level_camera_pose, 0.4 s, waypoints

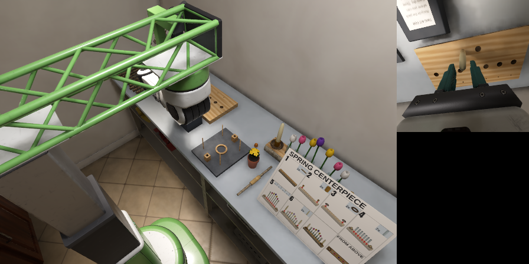R -91 894 1128, 0 100 0, -61 0 79, 35. Base. Camera 1057, -6 76 65, 100 8 0
R477723532500600500439500579035 B500500500

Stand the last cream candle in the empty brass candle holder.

R477738532500600500439500579035
